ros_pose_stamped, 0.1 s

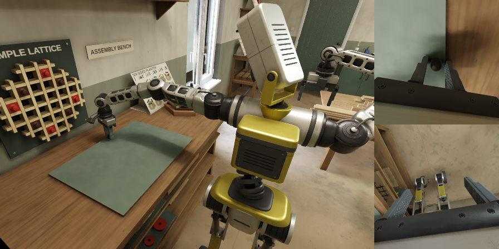R 378 -142 295, 0 0 -100, 0 -100 0, 110. L -41 773 26, 1 0 -100, 26 97 0, 36. Base. Camera -659 -21 632, 77 40 -49, 47 -88 3
right_pose: {position: {x: 0.3778, y: -0.1416, z: 0.2953}, orientation: {x: -1.000, y: 0.000, z: 0.000, w: 0.000}}
right_gripper: {position: 0.1100}
left_pose: {position: {x: -0.0411, y: 0.7726, z: 0.0264}, orientation: {x: 0.129, y: 0.992, z: 0.002, w: 0.003}}
left_gripper: {position: 0.0358}
base: {forward: 0.0000, left: 0.0000, turn_left: 0.000}

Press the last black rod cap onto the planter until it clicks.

right_pose: {position: {x: 0.3780, y: -0.1416, z: 0.2950}, orientation: {x: -1.000, y: 0.000, z: 0.000, w: 0.000}}
left_pose: {position: {x: -0.0407, y: 0.7725, z: 0.0271}, orientation: {x: 0.129, y: 0.992, z: 0.002, w: 0.003}}
base: {forward: -0.0002, left: 0.0000, turn_left: 0.000}
